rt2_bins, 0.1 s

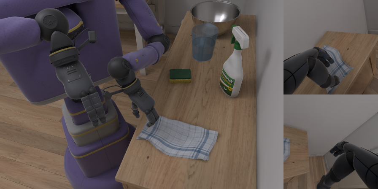R 504 -1 1093, 0 0 -100, 100 0 0, 83, tips 17 -11 104, 26 92 107, 7 92 107. L 436 154 875, -7 -1 -100, -88 -48 7, 39, tips 17 -13 106, 26 -68 106, 7 -68 106. Camera 913 -23 1492, -67 25 -70, 44 89 -9

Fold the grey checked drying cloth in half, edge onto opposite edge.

0 128 128 128 128 128 128 0 128 128 128 128 128 128 128 128 128 126 127 126 128 127 135 134 128 128 128 128 128 128 128 128 128
